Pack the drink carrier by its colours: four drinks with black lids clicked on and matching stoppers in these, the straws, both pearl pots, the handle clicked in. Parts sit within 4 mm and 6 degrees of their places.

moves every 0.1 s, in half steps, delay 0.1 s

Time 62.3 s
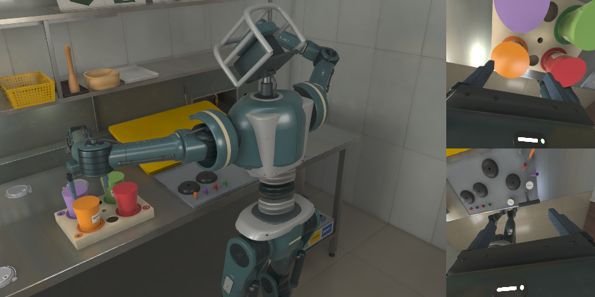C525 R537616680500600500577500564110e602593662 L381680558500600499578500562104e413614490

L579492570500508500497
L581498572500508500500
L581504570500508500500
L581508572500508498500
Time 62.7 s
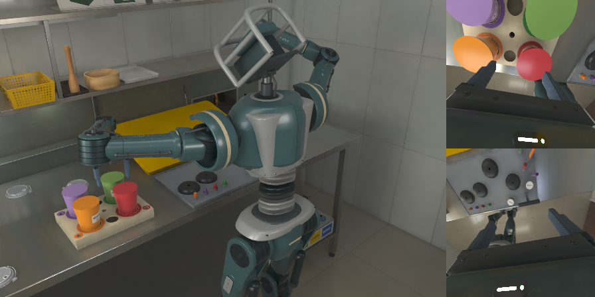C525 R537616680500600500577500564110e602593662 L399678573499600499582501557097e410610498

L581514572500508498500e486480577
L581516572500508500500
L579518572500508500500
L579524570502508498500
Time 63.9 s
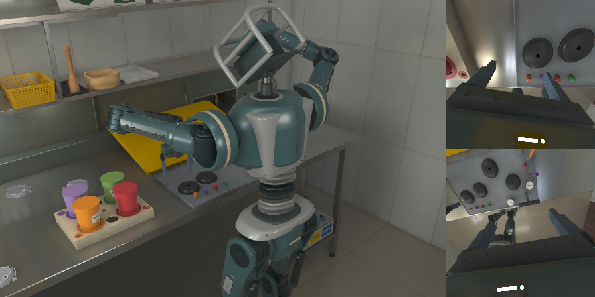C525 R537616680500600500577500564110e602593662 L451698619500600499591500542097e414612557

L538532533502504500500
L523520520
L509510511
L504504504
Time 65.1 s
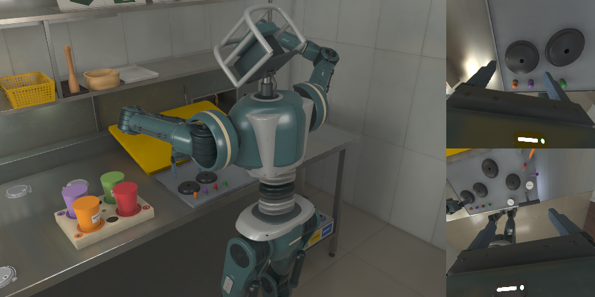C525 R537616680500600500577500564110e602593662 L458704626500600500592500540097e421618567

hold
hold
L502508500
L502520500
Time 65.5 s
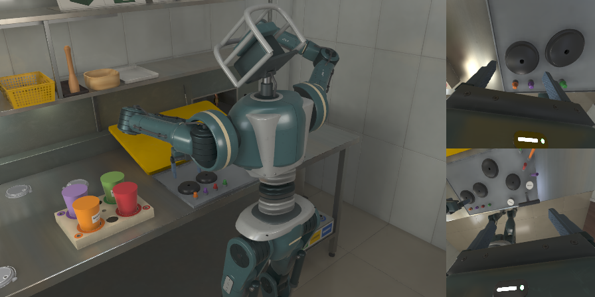C525 R537616680500600500577500564110e602593662 L458704626500600500592500540097e421618567

L502538500500502500500
L502550502
L502550502e511524513
L500544502500500500496
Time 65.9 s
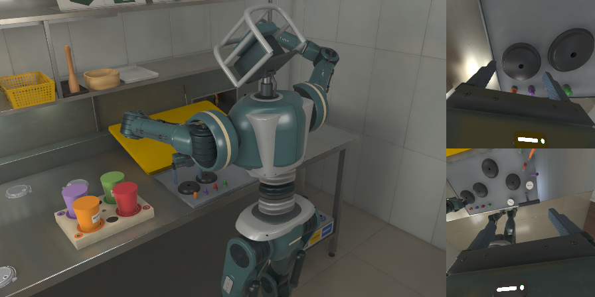C525 R537616680500600500577500564110e602593662 L459713626500600500592500540097e422623569

L500532502
L500520500500500500496
L500508500
L500502500500500500496
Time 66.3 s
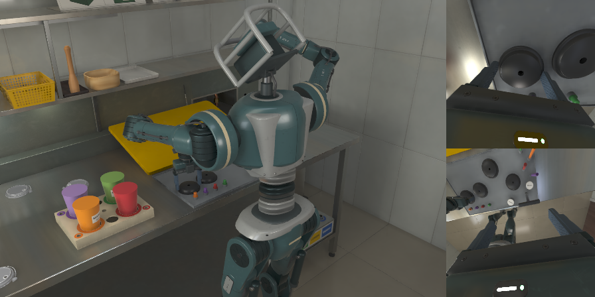C525 R537616680500600500577500564110e602593662 L459719626500600500592500539089e423626570

hold
L500498500500500500496
hold
L500500500500500500496
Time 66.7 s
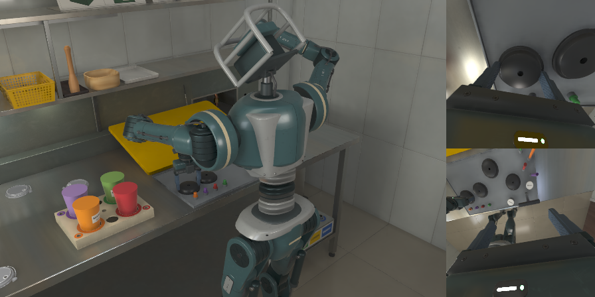C525 R537616680500600500577500564110e602593662 L459719626500600500592500539082e423627570

L500496500
L500488500500500500496
L496474498500500500505
L490462495
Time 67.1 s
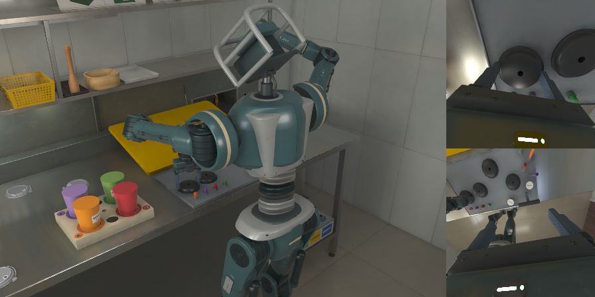C525 R537616680500600500577500564110e602593662 L459717626500600500592500539082e423626570

L475450490
L457442483
L440440476e469456452
L430440471
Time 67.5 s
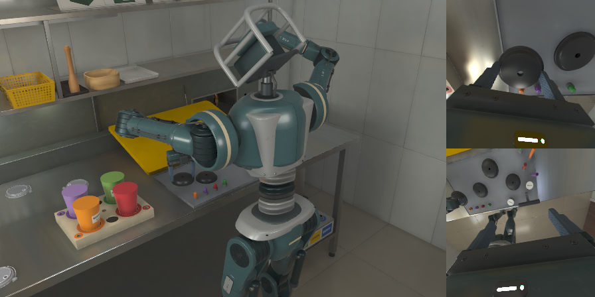C525 R537616680500600500577500564110e602593662 L451706623500600500592500539082e419620565

L424444468
L420448466
L418450466
L418452466e482476441
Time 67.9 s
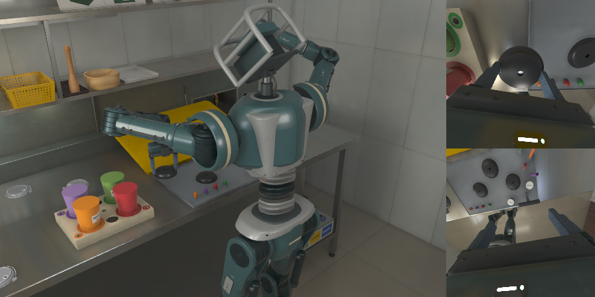C525 R537616680500600500577500564110e602593662 L434693616500600500592500539082e412612551

L416456466e486478443
L416458466e490482449
L414460466
L412466466
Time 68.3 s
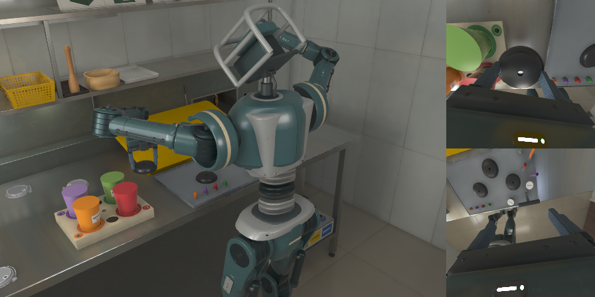C525 R537616680500600500577500564110e602593662 L415683609500600499592500539082e408607538

L412470466
L414474466
L422480468
L436490473e499498486
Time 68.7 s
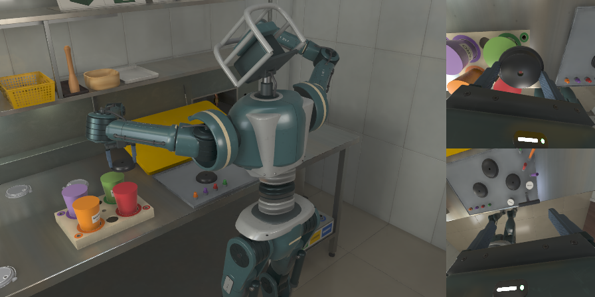C525 R537616680500600500577500564110e602593662 L396677601500600499592500540082e407607528

L453500483e501496492
L471506490
L486506495
L494504498
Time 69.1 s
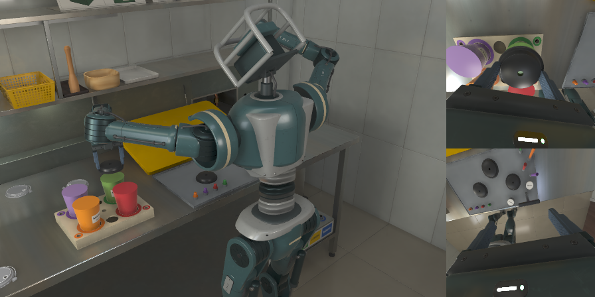C525 R537616680500600500577500564110e602593662 L387677597500600499592501540082e407607526

hold
hold
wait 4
L502506500
L502516502
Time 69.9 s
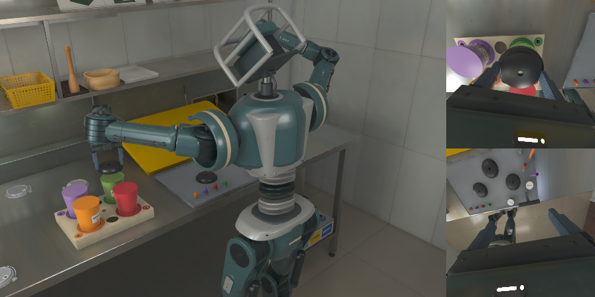C525 R537616680500600500577500564110e602593662 L387677597500600499592501540082e407607526

L502528502
L502536504
L500534504
L500524502
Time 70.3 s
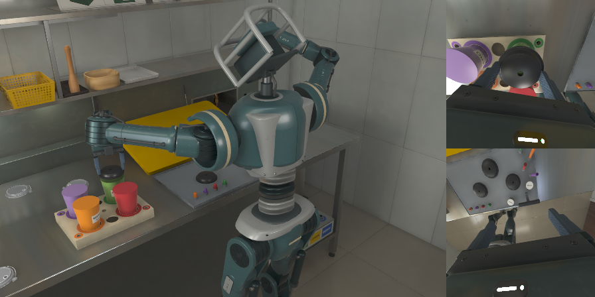C525 R537616680500600500577500564110e602593662 L387684598500600499592501540082e407610527

L500518500
L500516500
L500518500
L500518500
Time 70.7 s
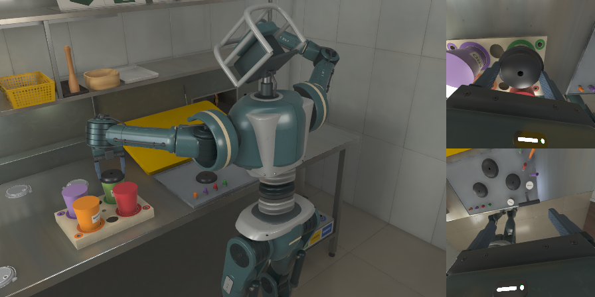C525 R537616680500600500577500564110e602593662 L387688598500600499592501540082e407612528

L500522500
L500530498
L500534498
L500536498
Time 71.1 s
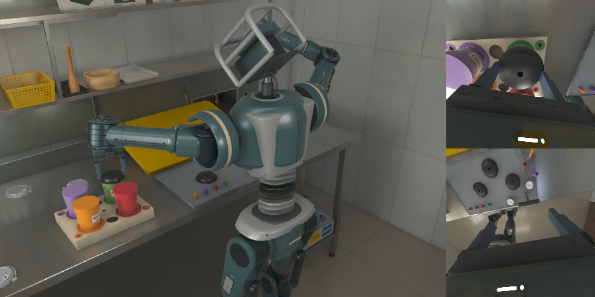C525 R538616680500600500577500564110e602593662 L387689598499600500592501539082e407613528

hold
hold
L500530498
L500524498
L500512498
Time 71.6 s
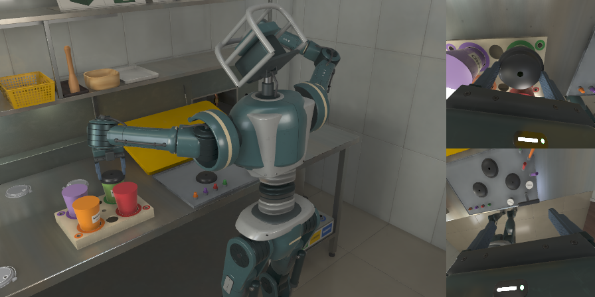C525 R538616680500600500577500564110e602593662 L387689598499600500592501540082e407613528

L500500498
L500494498e500492502
L500488500e502486500
hold
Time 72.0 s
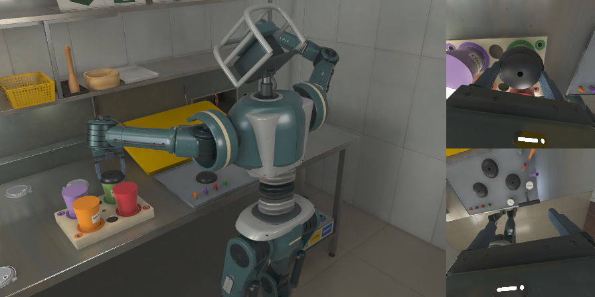C525 R537616681500600500577500564110e602593662 L387689598500600499592500539082e407612528

hold
L500494500
hold
hold
hold
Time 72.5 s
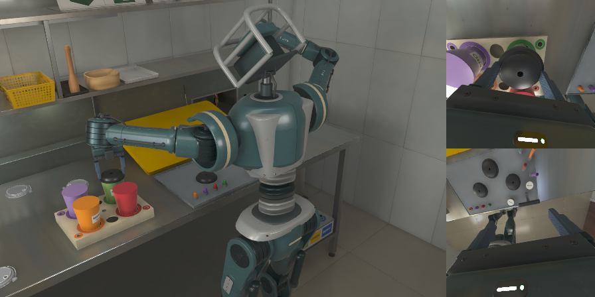C525 R537616680500600500577500564110e602593662 L387687598500600499592501540082e407611528

L502500500
L502504500
L502506500
L502506500500500500510
hold
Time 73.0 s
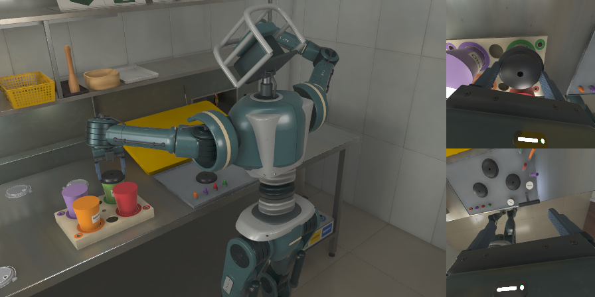C525 R537616680500600500577500564110e602593662 L387689598500600499592501540082e407612528

hold
hold
hold
L500496498
L500486498
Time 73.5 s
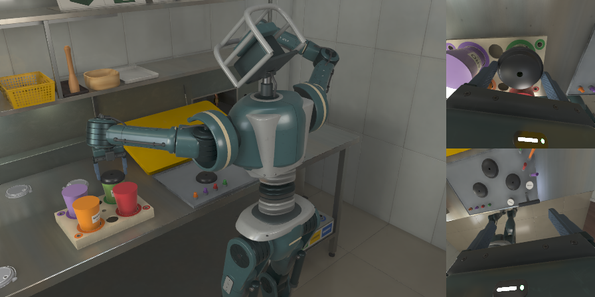C525 R537616680500600500577500564110e602593662 L387689598500600499592501540092e407612528

L502472502
L508464505
L523468512
L540476523500500500505
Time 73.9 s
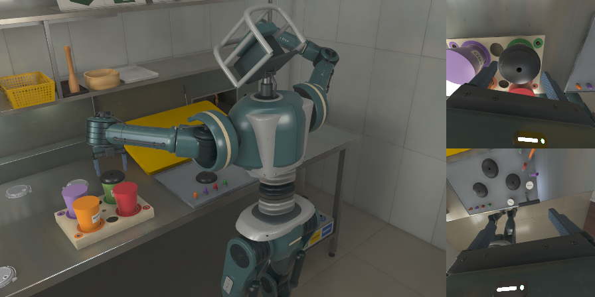C525 R537616680500600500577500564110e602593662 L388683598500600499592501539092e407610527

L562486535
L579494544e505486536
L587502548e508486549
L589508551
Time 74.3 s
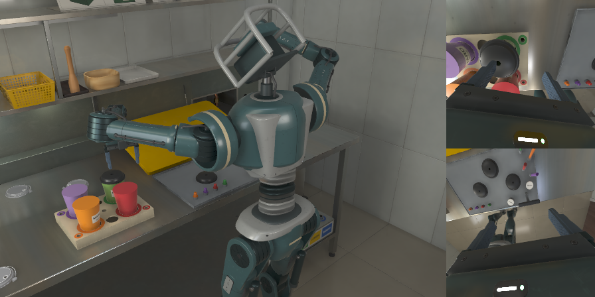C525 R537616680500600500577500564110e602593662 L401680605500600499592501539097e408607532

L591514551
L591516551
L591520549e519502564
L587520548e523504566
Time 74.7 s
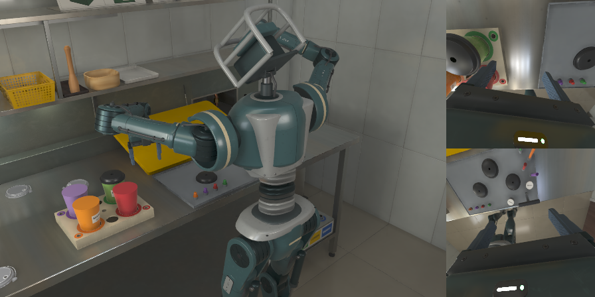C525 R537616680500600500577500564110e602593662 L421683617500600499592501539097e410607545

L589524551e529508570
L587526550e533514571
L587526548e537516569
L589528549e543518569
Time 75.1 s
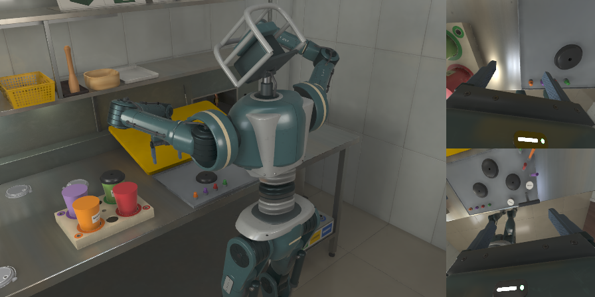C525 R537616680500600500577500564110e602593662 L441688628500600499592501539097e417609560

L585530548e547518566
L585534548
L581534546
L577536544
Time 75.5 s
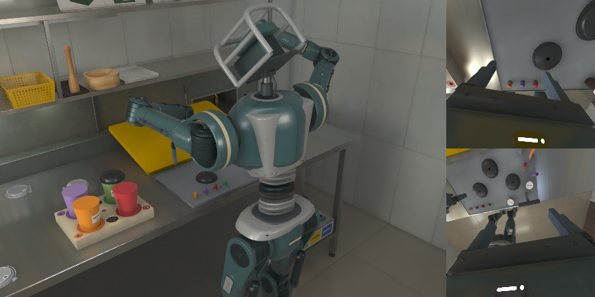C525 R537616680500600500577500564110e602593662 L461694638500600499592500539097e427613575

L564534535
L550530528
L531522518e529514520
L517514509e515504509
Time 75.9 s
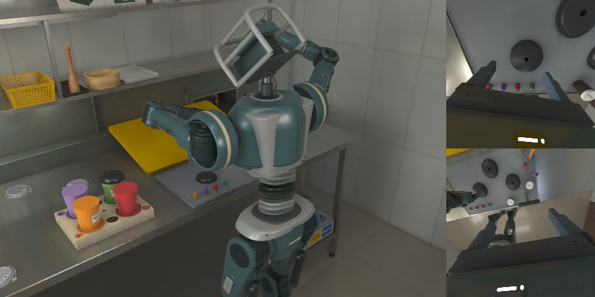C525 R537616680500600500577500564110e602593662 L475702646500600499592500539097e439620585

L506506504
L502502502
hold
L500500500
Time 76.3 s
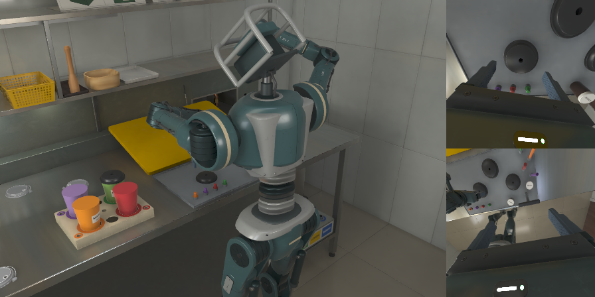C525 R537616680500600500577500564110e602593662 L478704648500600500592500539097e441621587

hold
hold
L498508500
L498520500
L500538502500498500500
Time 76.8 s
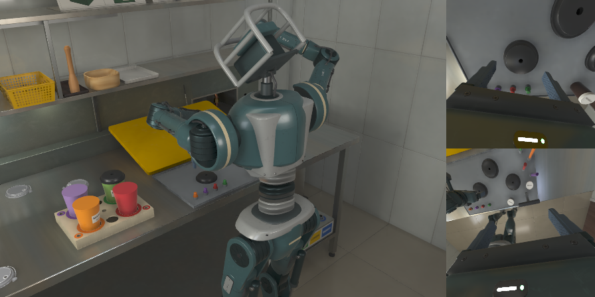C525 R537616680500600500577500564110e602593662 L477705648500600500592500539097e441622587

L500550502
L500550500
L500544500500500500496
L500532500
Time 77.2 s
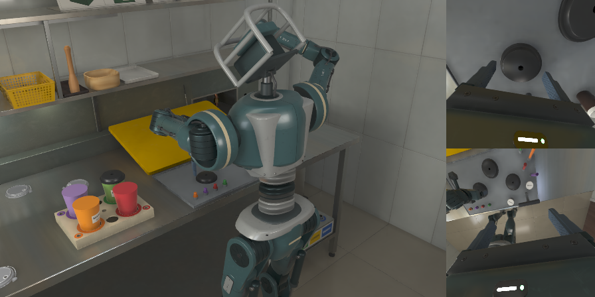C525 R537616680500600500577500564110e602593662 L477715648500600500592500540096e443628588

L500520500502500500496
hold
L500502500500500500496
hold
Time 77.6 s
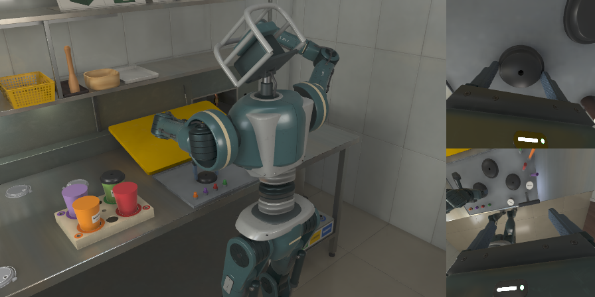C525 R537616680500600500577500564110e602593662 L477719648500600500592500540085e444631588

L500500500500500500496
hold
L500500500500500500496
hold
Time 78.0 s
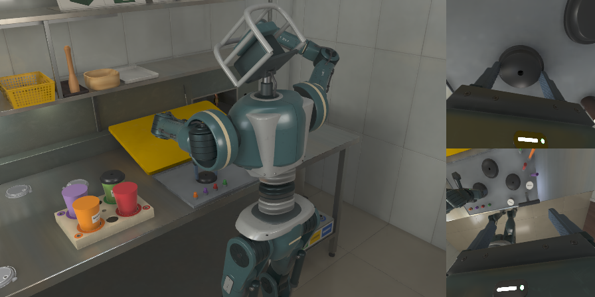C525 R537616680500600500577500564110e602593662 L477719648500600500592500540080e444631588

L502500500500500500496
L502500500500500500505
L500498500e500492500
L498490500e500488504
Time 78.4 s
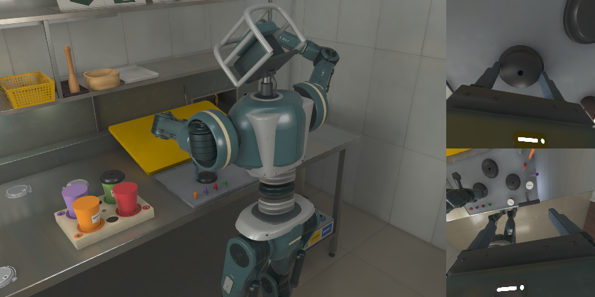C525 R537616680500600500577500564110e602593662 L478719648500600500592500540079e444631588

L498480500
L492462493
L481448489
L462438477
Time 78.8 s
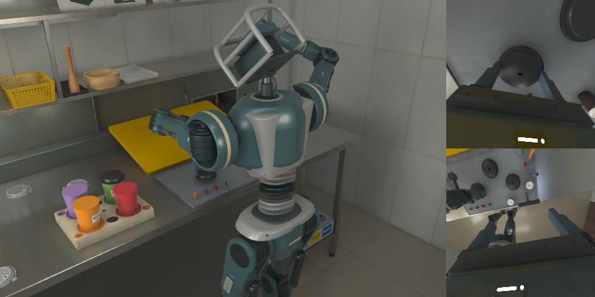C525 R537616680500600500577500564110e602593662 L476713647500600500592500540079e442627587

L446436466e445450462
Re500498500 L435440459e441450452
L427446453e440456441
L423452450e443462436
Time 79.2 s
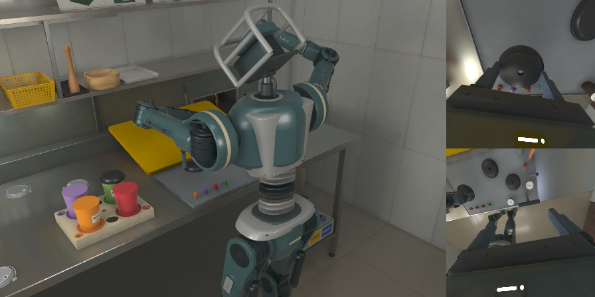C525 R537616680500600500577500564110e602593662 L464699639500600501592500540079e431617579

L419456450e447470432
L419458450e451474428
L418462448e457478429
L417466450e463482429
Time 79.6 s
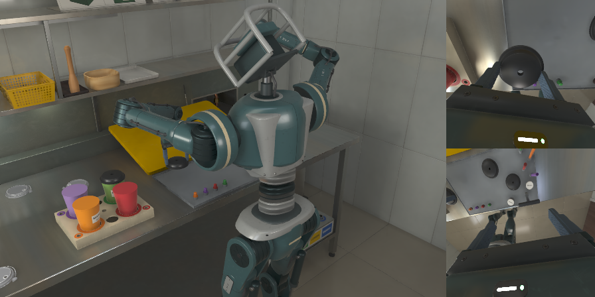C525 R537616680500600500577500564110e602593662 L445689628500600500592500540079e419610564

L417470450e469484430
L416472448500502500500e473486430
L416474448e477488428
L416476446
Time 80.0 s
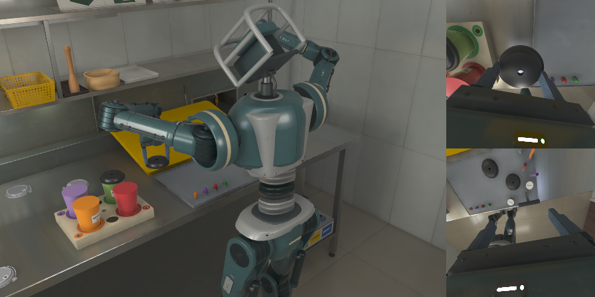C525 R537616680500600500577500564110e602593662 L427683617500600500592500539079e411606547

L414476446
L412478447
L414482448
L414486448e496498450
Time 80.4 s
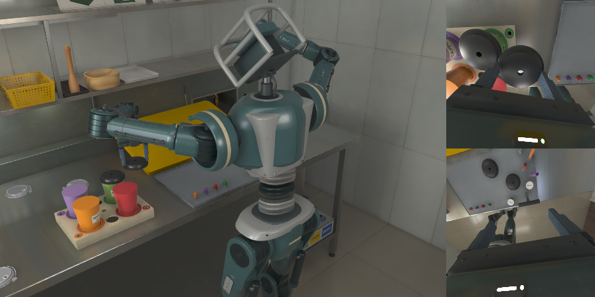C525 R537616680500600500577500564110e602593662 L407678605500600500592500540079e408606532

L412486447e497498458
L414488446e499502460
L412492445e501504462
L412496445
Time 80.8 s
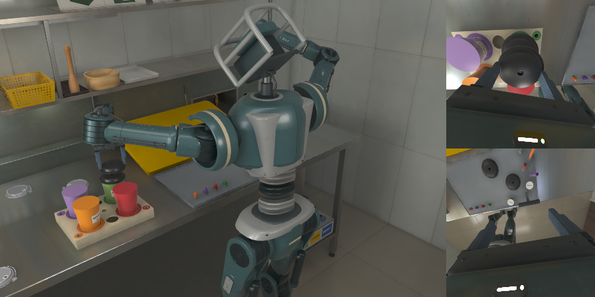C525 R537616680500600500577500564110e602593662 L388675593500600500592500540079e407606522

L412500445
L416504448
L421506452
L435510459
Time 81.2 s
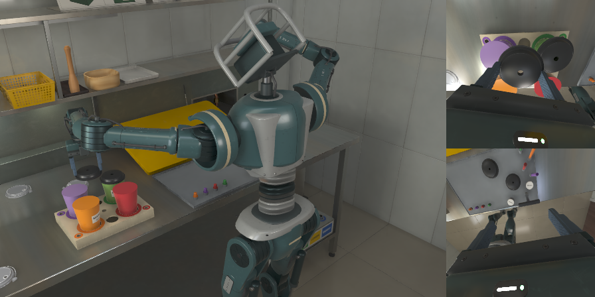C525 R537616680500600500577500564110e602593662 L368675581500600500592500540079e407609517

L448510468e500502506
L465506479
L479504490
L490504495500500502500
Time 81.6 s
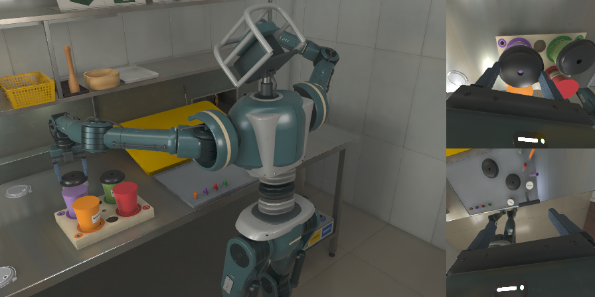C525 R537616680500600500577500564110e602593662 L358676575500600499592500540079e407610518

hold
hold
hold
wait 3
L500506500
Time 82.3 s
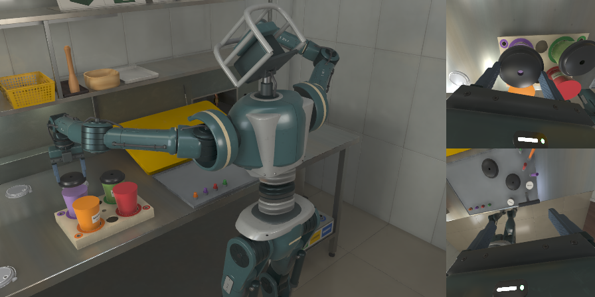C525 R537616680500600500577500564110e602593662 L358677574499600499592501540079e407610518

L500516500
L502528498
L502536498
L500532498
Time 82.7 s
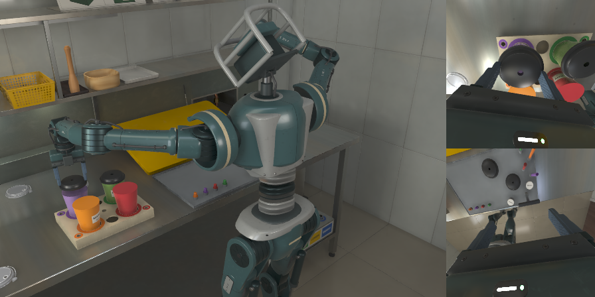C525 R537616680500600500577500564110e602593662 L358681574499600499592501539079e407612518

L500524500500502500500
L500520502
L500518500
L500516500
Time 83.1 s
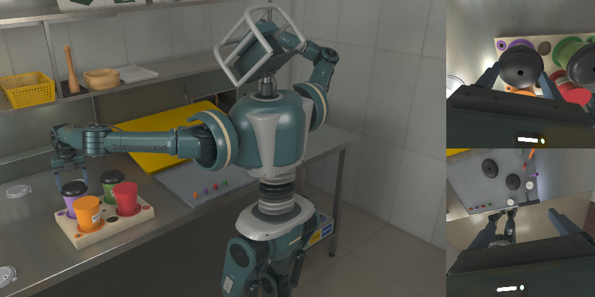C525 R537616680500600500577500564110e602593662 L358687574499600499592501539079e406614518

L500516500
L500522500
L500528500
L500532500
